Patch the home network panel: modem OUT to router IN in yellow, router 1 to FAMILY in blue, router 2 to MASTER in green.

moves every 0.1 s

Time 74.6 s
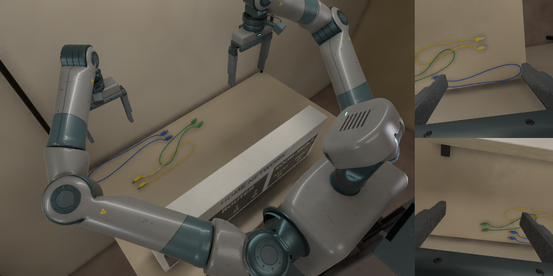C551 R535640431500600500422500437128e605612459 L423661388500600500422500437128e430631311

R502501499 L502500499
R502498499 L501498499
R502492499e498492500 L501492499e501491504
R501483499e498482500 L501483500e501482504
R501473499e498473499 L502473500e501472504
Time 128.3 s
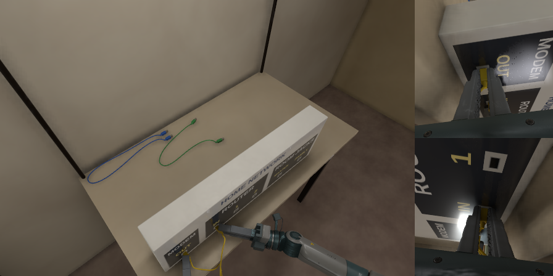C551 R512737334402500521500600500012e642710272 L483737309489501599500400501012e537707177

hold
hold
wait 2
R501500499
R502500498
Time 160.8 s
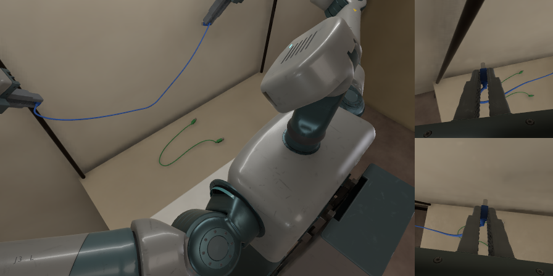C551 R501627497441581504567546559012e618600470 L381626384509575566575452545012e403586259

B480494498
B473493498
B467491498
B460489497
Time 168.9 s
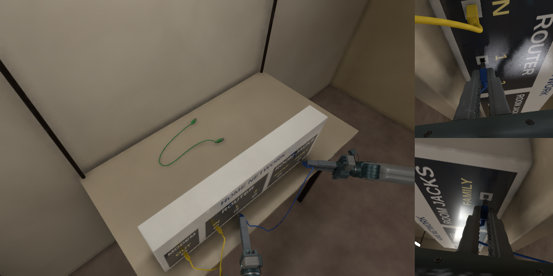C551 R609737404401500513500600500012e740699355 L534737343494500600500400500012e557695204

hold
L501500501
hold
hold
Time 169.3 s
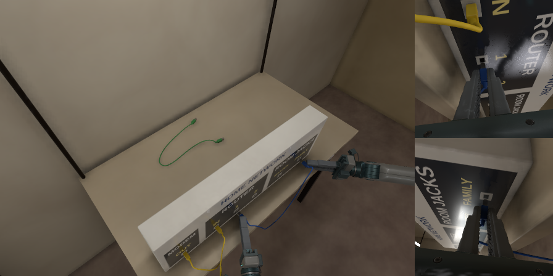C551 R609737404401500513500600500012e740699355 L534737344494500600500400500012e557695205

hold
hold
hold
hold
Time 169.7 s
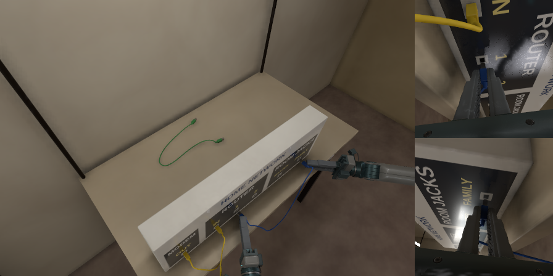C551 R609736404401500513500600500012e740699355 L534737344494500600500400500012e557695205

hold
hold
hold
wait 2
R501501501
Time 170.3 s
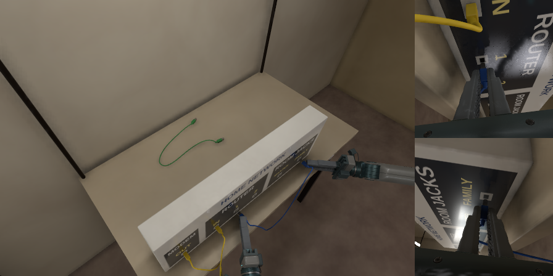C551 R609736404401500513500600500012e740699355 L534737344494500600500400500012e557695205

R501502503
R499502504501500501500
R497501505
R496500505
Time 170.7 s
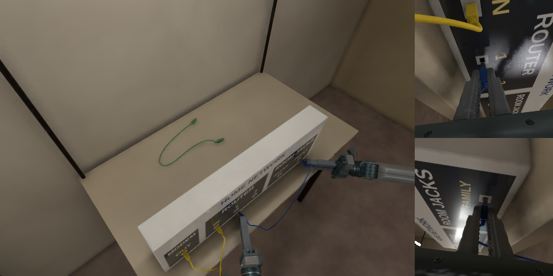C551 R608737406401499513499600500012e739699355 L534737344494500600500400500012e557695205

R496500506500501500500
R496500506
R496501506
R495501507
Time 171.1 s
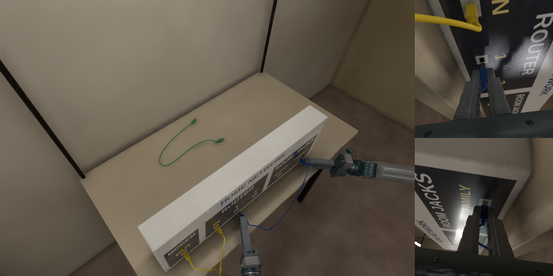C551 R607737407401499513499600500012e737699355 L534737343494500600500400500012e557695205

R494501508 L500500500
R494501508
R494501509
R492501510
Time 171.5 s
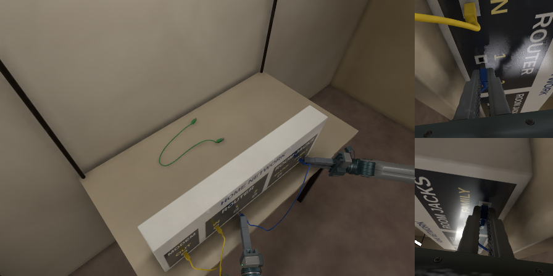C551 R606737408401499512499600500012e735698356 L535736343494500600500400500012e557695205

R492501511
R500501500500500500500
R500501500500501499500
hold
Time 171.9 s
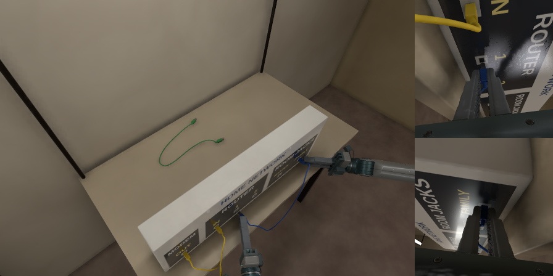C551 R606737409401499512499600500012e734698357 L534736344494500600500400500012e557695205

hold
hold
hold
R500501499500502500500
R501501498
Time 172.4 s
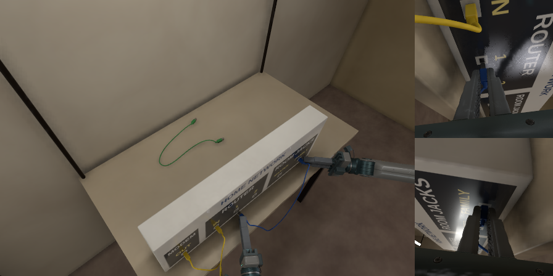C551 R606737408401499512499600501012e734698357 L534737344494500600500400500012e557695205

hold
hold
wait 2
L499500501
R501500499 L497500502
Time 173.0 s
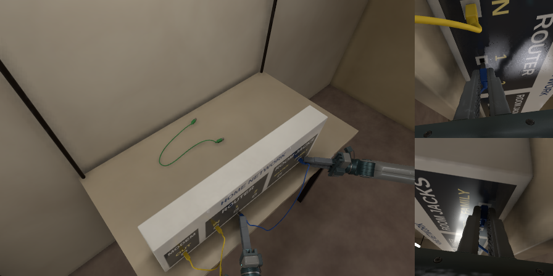C551 R606737408401499514499600501012e735699356 L534737344494500600500400500012e557695205

L496500504
L495500505
L495501505
L495500505
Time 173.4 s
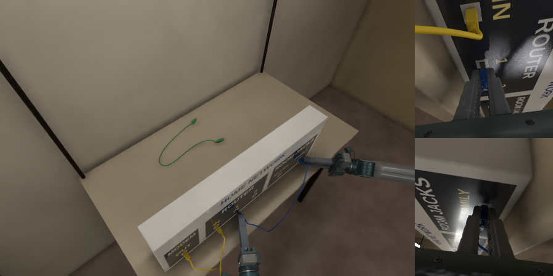C551 R606737408401499514499600501012e735699356 L532737345494500600500400500012e556694207

L496500505
L495499506
L494499507500499500500
L493499507
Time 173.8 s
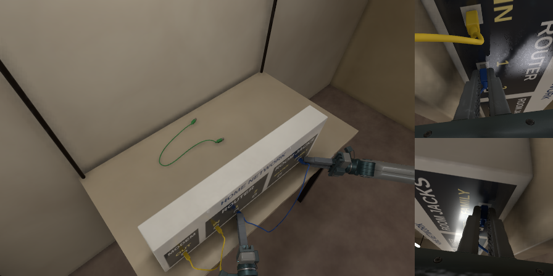C551 R606737408401499514500600501012e735699356 L532737347495500600500400500012e556694209

L493499507
L492499508
L491499509
L490499510
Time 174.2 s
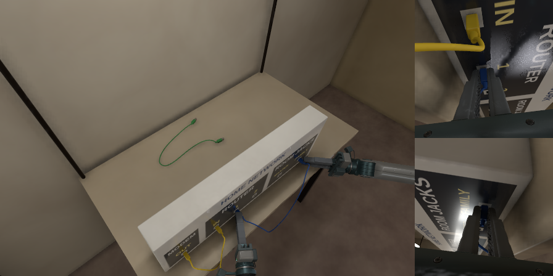C551 R606737408401500514500600501012e735699356 L531737348495500600500400500012e555693211

R500501500500500500500 L500501500500500500500
L500500499500499500500
L500500499500498500500
hold
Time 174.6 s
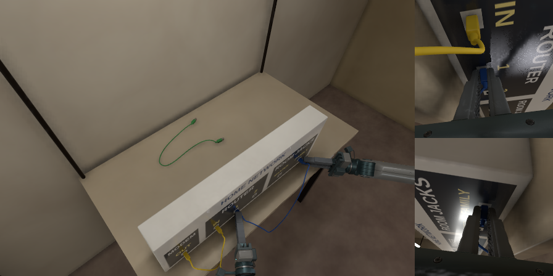C551 R606737408401500514500600501012e735699356 L531737348495500600500400500012e555693211

L500500500
hold
hold
L500499499500499500500
L501499498
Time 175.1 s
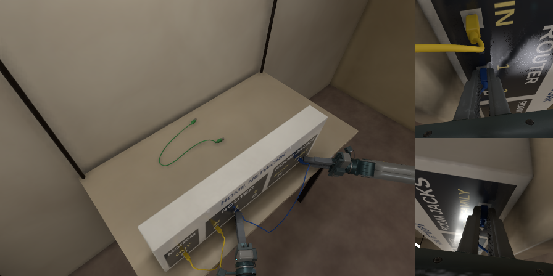C551 R606737408401499514500600501012e735699356 L531737348495501600500400501012e556693211

hold
hold
hold
R501500499500500500500 L501500499500500500500
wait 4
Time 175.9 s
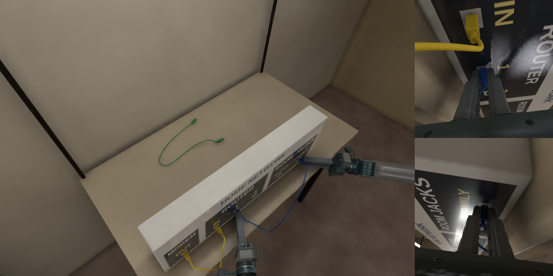C551 R606737408401499514499600501012e735699356 L531737348494501600500400501012e556693210

hold
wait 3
R501500499500500500522 L501500499500500500522
hold
hold
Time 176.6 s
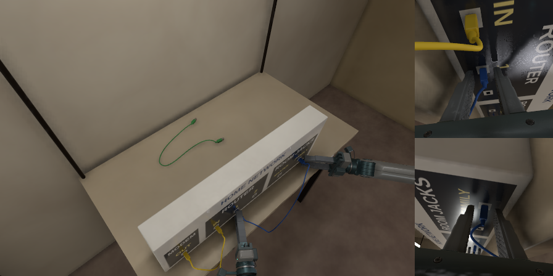C551 R606737408401499514500600501034e735699356 L531737348494501600500400501034e556693210

hold
R503501499 L501501497
R511501498 L501500487501500500500
R519501496 L503500478
R523500493 L505500474
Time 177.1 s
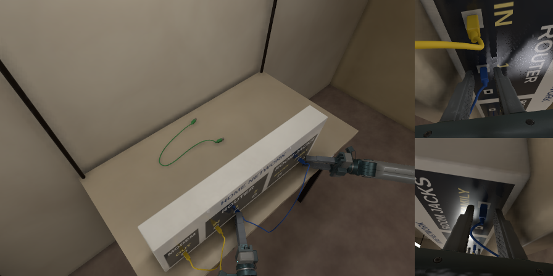C551 R607737408401500514500600500034e738699355 L531737346494501600500400501034e556693207

R525499491501500500500 L508499474501500501500
R529495488502499499500 L510497473501500502500
R534488487503498497500 L512495471501501505503
R539477488506495494500 L512489471501502508500
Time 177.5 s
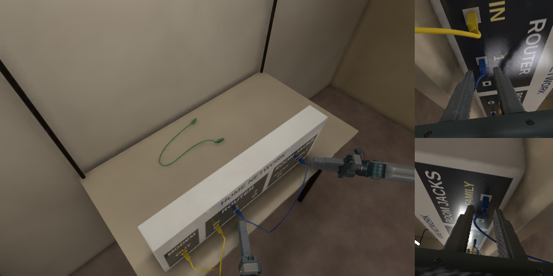C551 R615736405401500513500600501034e747698354 L533736338494500600501400500034e557694198

R540464491509492491500 L511483475501503512503
R538452496512490488500 L507476482502504516500
R535443501514488485500 L504472490502505518500
R533438505515486484500 L501469495502505520500
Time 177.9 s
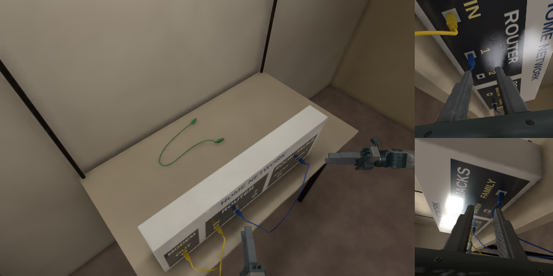C551 R628723403401511505512598514034e764682363 L536730331498499600516401499040e555691190

R533435507516485483500 L500468497502506521503
R533435508516485483500e528409532 L499468496501506521500e482477494
R534434508516486483500e525419521 L499468496501506521500e482476494
R535434508516486483500e522431512 L499468496501505521500e482476495
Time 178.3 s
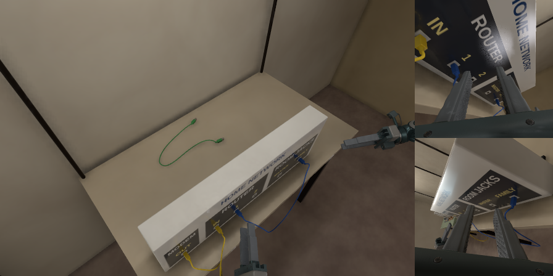C551 R638702406404528493525591533034e773654374 L536720330504498600538407496043e551685188

R535434509516486482500e518438508 L500468496502505521503
R534435510516486482500e514446505 L500468497502505521500
R532438511516487482500e509454504 L500468497502506521500
R527445511515490482500e504462504 L501467498501507521500
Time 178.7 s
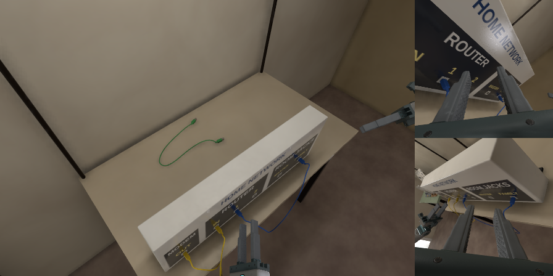C551 R648682409413547486534578552034e779636375 L536710329510498599557418492046e546678186

R519454510515494482500 L501466498501507521500
R507467510514499482500 L504465499501508522500
R496479510514505482500 L506464500501509523500
R486490509514509482500 L508463501501511523500
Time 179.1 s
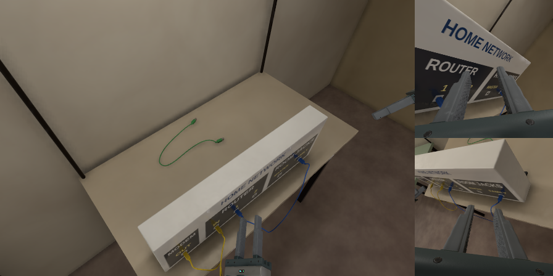C551 R652670412424564492545562564034e778627377 L537699329518500598574434486046e541670185

R480496510515513482500 L508462501501512523500
R476500509515515483500 L510462501500512523500
R474501510515516483500 L510462501500512524500
R474501509515516484500 L510462501500512524500
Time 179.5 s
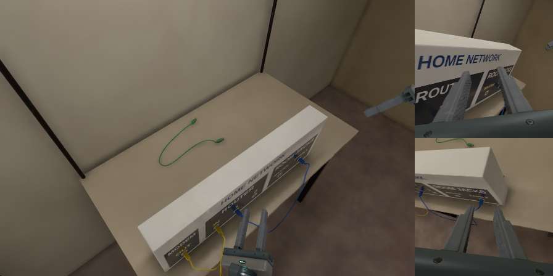C551 R645669415438578512564541565034e768624382 L539687330529506595586454476046e535658186

R475500509515516484500 L510462501500512524500
R475499509516517484500 L509462501500512524500
R476500509515516484500e434487519 L509463501500512523500
R478499508514515485500 L508466501500511521500e489459510
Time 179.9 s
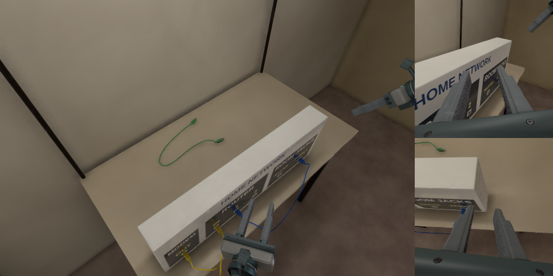C551 R638670417454583532578521558034e751622388 L542676331538514592591475467046e531645188

R482499507512513487500 L507471501500509518500e491464510
R487498504510510490500 L506478500500507515500
R492499502507507493500 L505484500500505510500
R496499501 L504491500500503506500
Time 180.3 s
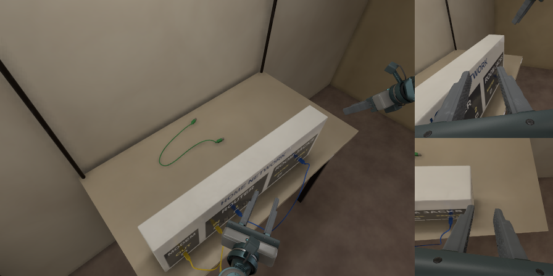C551 R632669420470583547587503549034e736619391 L543668331543521588590492458046e529635190

R499500500502502498500
R500501500
hold
L501500499
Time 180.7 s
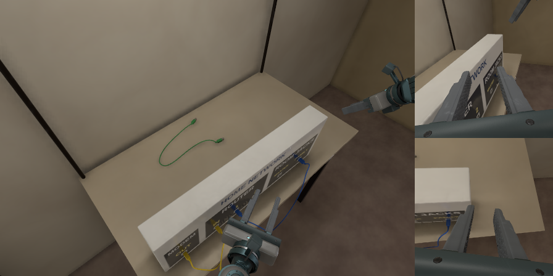C551 R631669420474583550588500547034e734618391 L544666331544523587590495456046e528634190

hold
hold
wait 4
B503501500
B508502500
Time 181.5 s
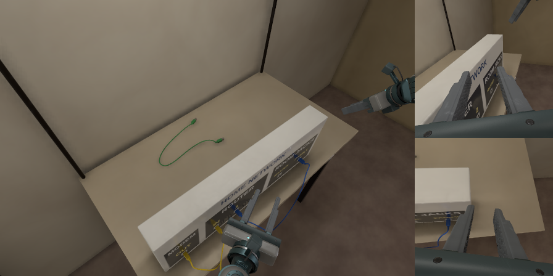C551 R631669420474583550588500547034e734618392 L544666331544523587590495456046e528634190

B514503501
B519504501
B524505501
B528506501
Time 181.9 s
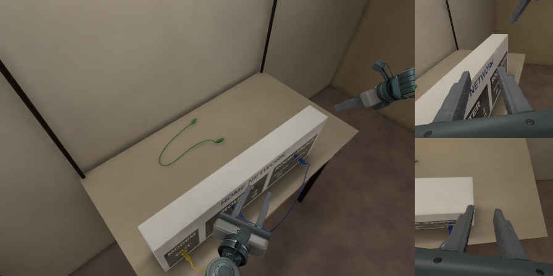C551 R624669425474583550588500547034e727618396 L537666336543523587590495457046e522634195

B532507502
B536508502
L501500498 B541509502
B544510502
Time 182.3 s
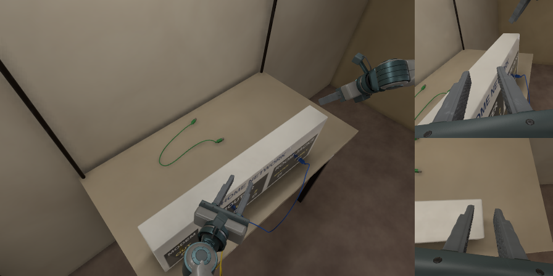C551 R613669432473583550588500547034e714618406 L526666343543523587590495457046e510634203

B547511502
B550511502
B553512503
B555512503
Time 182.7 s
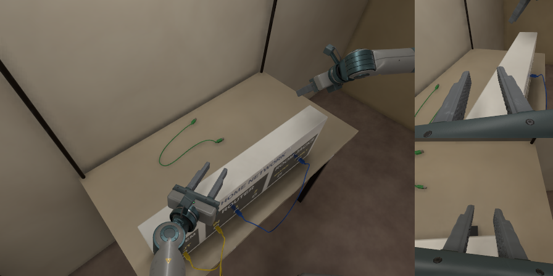C551 R592669446473583549588500548034e695618419 L506666356542523588590495458046e493634214

B556512502
B557513502
B557513503
B558513503
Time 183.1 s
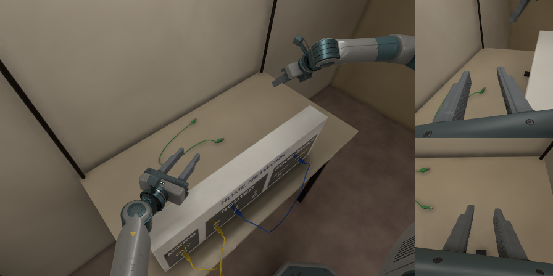C551 R570669460473583549587500549034e674618434 L485666369542523588591495458046e473634228

B557513503
B556513503
B555512503
B554511502
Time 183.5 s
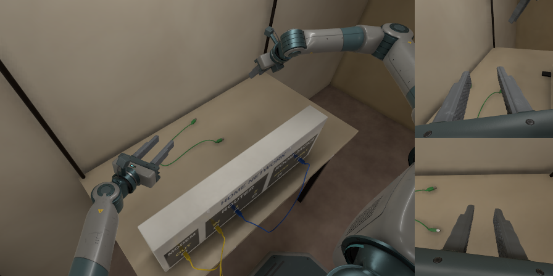C551 R548669474472583549587500549034e652618448 L464666382541523588591495459046e453634240

B551511502
B548511502
B545510502
B542509502
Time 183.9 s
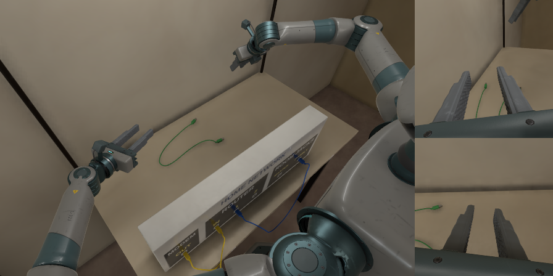C551 R532669485472583549587500550034e634618461 L448666393541523589591495459046e436634252

B538509502
B534508502
B530507502
B525505501
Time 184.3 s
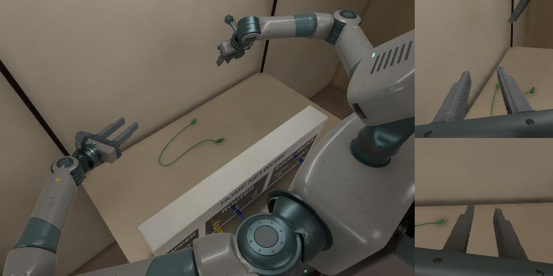C551 R518669493472583549586500550034e621618470 L434666401540523589592495460046e424634259

B520504501
B515503501
B510503500
B505501500
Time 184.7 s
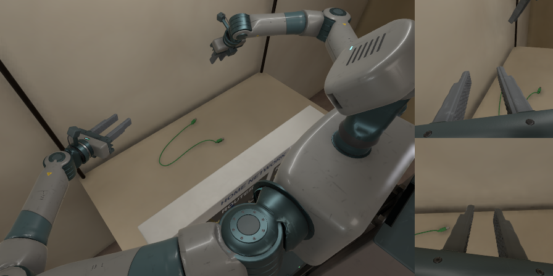C551 R510669498472583549586500551034e615618474 L427666405540523589592495460046e418634263

hold
hold
hold
hold
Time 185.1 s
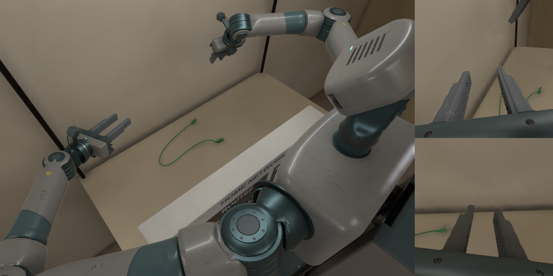C551 R510669498471583549586500551034e614618474 L427665405540523589592495460046e418634263

hold
hold
hold
hold
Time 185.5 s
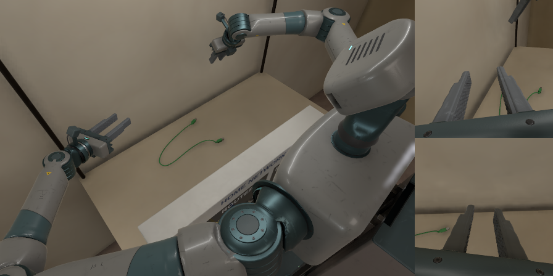C551 R510669498472583549586500551034e614618474 L427666405540523589592495460046e418634263

R499506498501502500500
R496513496501505500500
R491526492502509500500
R487537489503513500500
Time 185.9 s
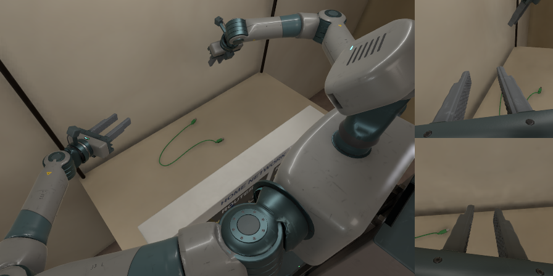C551 R508674497475582551589499545034e611620474 L427666405540523589592495460046e418634263

R481549486505518501500
R479558483506521501500
R477564481507523501500e433537489
R476566480507524500500
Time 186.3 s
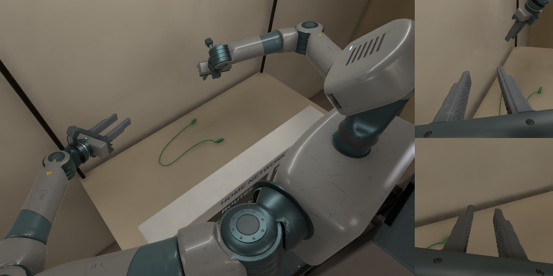C551 R501691492487579560597498525034e596630473 L427666405540523589592495460046e418634263

R476566479507524500500
R476566478507524501500e429544473
R476567478507524501500e428537468
R476567478507524501500e425529463
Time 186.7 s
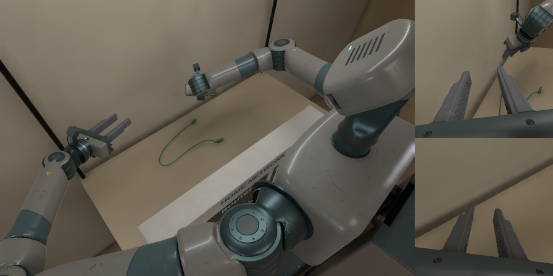C551 R495710487501575566600497502034e574643466 L427666405540523589592495460046e418634263

R476566478507524501500e425527457
R477565478507524501500e429534450
R479560479506522501500
R481553481506520501500
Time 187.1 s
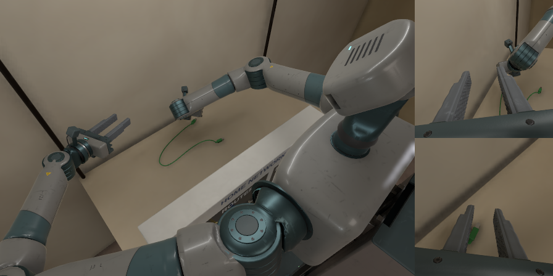C551 R486732479521570569596498473034e552653451 L427666405540523589592495460046e418634263

R486542485504515501500
R491530489503511501500
R496518494
hold
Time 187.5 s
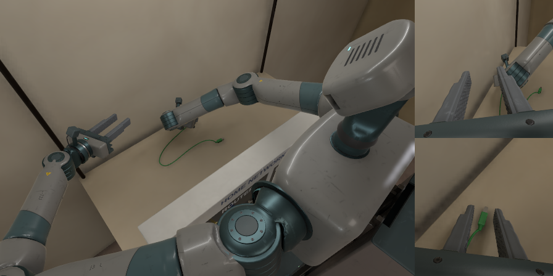C551 R483741476529567568592500461034e541661439 L427666405540523589592495460046e418634263

R500504499
hold
R501501499500500500500
hold
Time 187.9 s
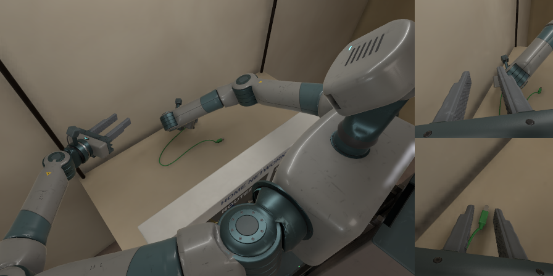C551 R482742476529567568592500461034e541662438 L427666405540523589592495460046e418634263

hold
R502501500500500500495
R502503501500501500500
R503505501500502500500
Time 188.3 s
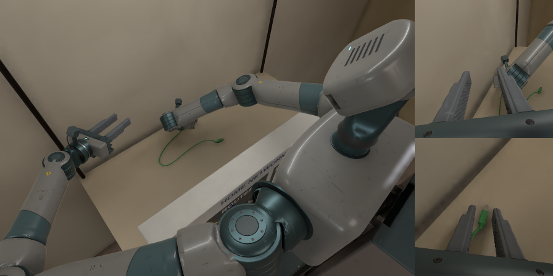C551 R483742476530567568592500460029e540662437 L427666405540523589592495460046e418634263

R503506501500503500500
R503507500
R502508500
R502509500
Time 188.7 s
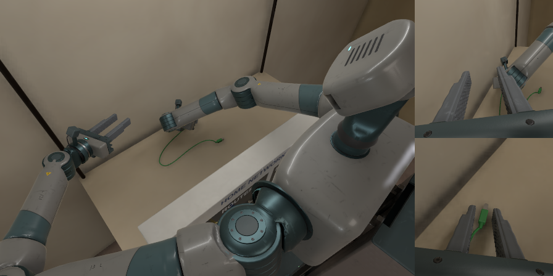C551 R483744476531567567591500458029e539663436 L427666405540523589592495460046e418634263

R501509500
R501508500
R501508500
R501508500
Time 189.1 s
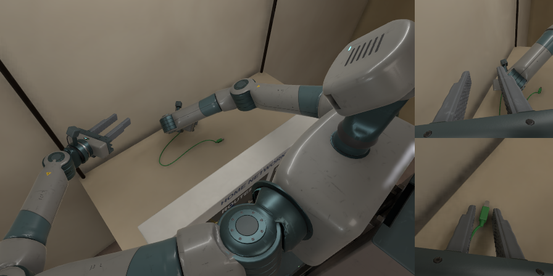C551 R483747476531567567591500458029e539665434 L427666405540523589592495460046e418634263

R502506500
R502500500
hold
hold
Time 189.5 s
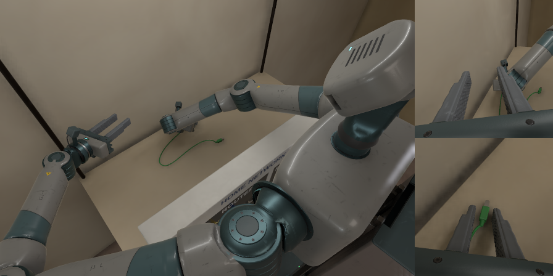C551 R483747476531567567591500458029e539665434 L427666405540523589592495460046e418634263

hold
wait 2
R501500500500500500471
hold
hold
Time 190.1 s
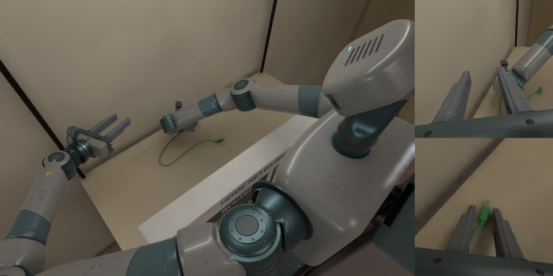C551 R483747476531567567591500458029e539665434 L427666405540523589592495460046e418634263

hold
hold
R502501500
hold
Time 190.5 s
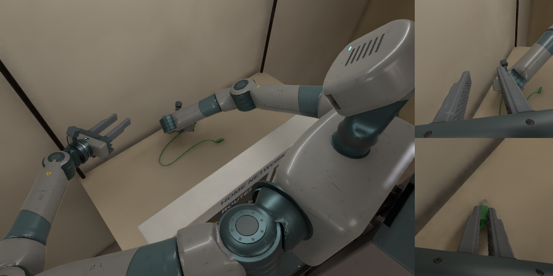C551 R483747476531567567591500458012e539665434 L427666405540523589592495460046e418634263

hold
hold
hold
R503501500
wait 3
R503495500 L507503502500501501500
